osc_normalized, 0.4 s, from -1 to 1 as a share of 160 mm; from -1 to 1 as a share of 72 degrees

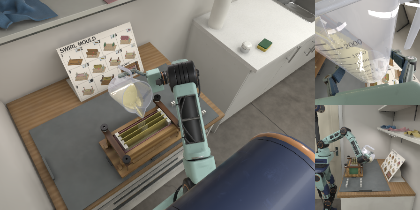R 600 -66 198, 38 90 -23, 51 0 86, 128. Base. Camera -1 267 1052, 42 -39 -82, -60 -80 8

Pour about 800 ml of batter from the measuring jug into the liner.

[-0.036, 0.005, 0.124, 0.002, -0.112, 0.007, -0.73, 0.000, 0.000, 0.000]
